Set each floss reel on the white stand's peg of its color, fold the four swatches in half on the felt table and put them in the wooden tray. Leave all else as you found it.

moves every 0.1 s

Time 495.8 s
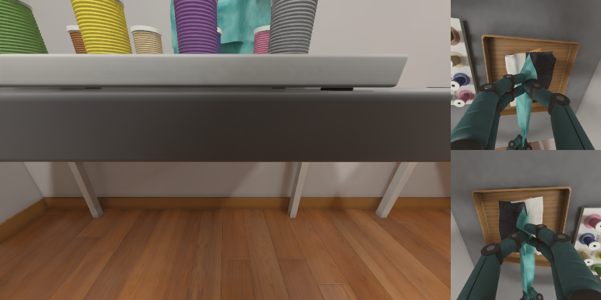C523 R519451353499599517502517401000t500495646i512505647m488506646e575425306 L476452353500598517498483598000t500504646i512492646m488492647e421424302 E500523

R500503487 L499503487
R500503486499501500500 L499503486499500500500
R499503486 L500503487498501500500
R499503487499500500500 L500503487
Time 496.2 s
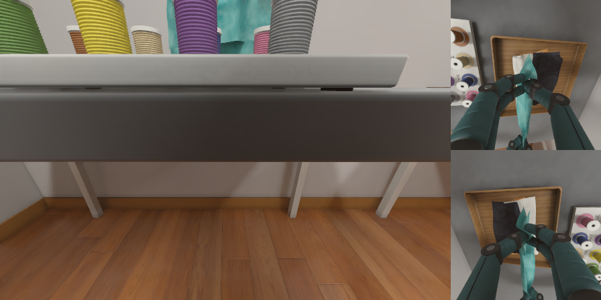C523 R519452347500599516502516401000t500495646i512505647m488506646e578426305 L476454347500599516499484599000t500504646i512492646m488492647e417424302 E500523

R500504487 L499504487499500500500
R500504487498500500500 L499504487
R500504487 L500503487499500500500
R500504487 L500504487
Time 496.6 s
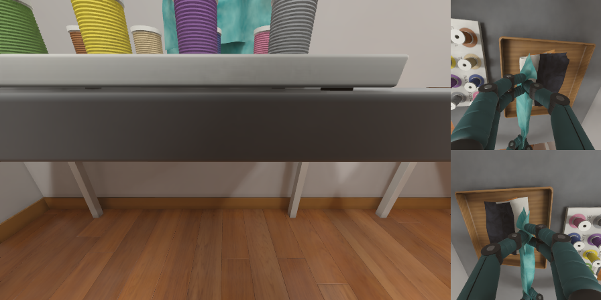C523 R519454342500599515502515401000t500495646i512505647m488506646e581426305 L475455341500599515499485599000t500504646i512492646m488492647e414424301 E500523

R499505487499501500500 L499505487499500500500
R499506487 L500506488
R500507488 L500507489499500500500
R501508490 L500509491
